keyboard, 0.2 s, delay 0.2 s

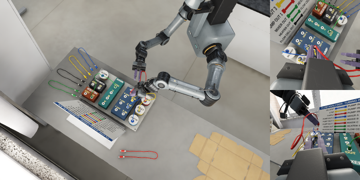R 69 1326 707, -17 0 -99, -99 0 17, 20. L 38 1295 579, -56 82 10, 16 0 99, 11. Base. Camera 2249, 4 91 42, 100 -4 0

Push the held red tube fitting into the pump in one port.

L> a16 f19 s31 x11
